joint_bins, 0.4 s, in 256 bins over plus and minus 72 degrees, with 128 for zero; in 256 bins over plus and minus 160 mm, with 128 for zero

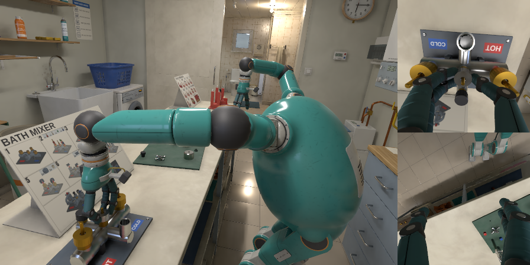R joints 138 93 -81 130 123 -96 -20, 345 -239 201, 0 -1 -100, 4 100 -1, 126, tips 0 -75 146, 12 74 147, -12 74 147. L joints 102 125 -91 84 -68 83 91, 325 661 93, 1 -3 -100, -35 94 -3, 22, tips 0 20 145, 12 -19 146, -12 -18 147. Torso joints 401. Base. Camera -151 974 501, 50 -80 -33, -84 -54 5

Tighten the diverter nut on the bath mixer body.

128 128 128 128 128 128 128 255 128 128 128 128 128 128 128 128 128 134 126 124 125 126 132 40 14 128 128 128 128 128 128 128 128 128 128 128 128 128
